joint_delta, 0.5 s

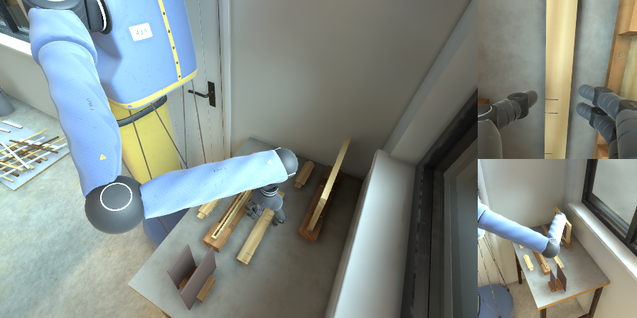R joints 65 26 -89 94 -81 -24 -32, 693 -53 59, 0 0 -100, -99 -13 0, 57, tips 0 -41 176, 15 39 178, -15 39 178. Torso joints 924. Base. Camera 921 -528 929, -42 55 -72, 79 62 2

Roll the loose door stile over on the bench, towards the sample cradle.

R530491415481577526484501t500500500i500500500m500500500 B500500500
